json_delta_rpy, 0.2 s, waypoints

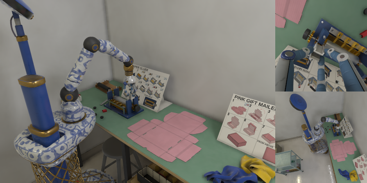R 457 -185 162, -3 -2 -100, 27 96 -2, 21, tips 0 -30 147, 11 6 148, -11 6 147. Base. Camera -823 -1084 915, 76 49 -43, 52 -85 -6

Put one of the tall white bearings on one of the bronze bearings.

{"arm": {"position": {"x": -0.1, "y": 0.0, "z": -12.0}, "grip": 0.04, "thumb": {"thumb_x": 0.0, "thumb_y": 6.1, "thumb_z": -1.6}, "index": {"index_x": -3.2, "index_y": -4.3, "index_z": -2.1}, "middle": {"middle_x": 2.7, "middle_y": -3.5, "middle_z": -1.8}}}
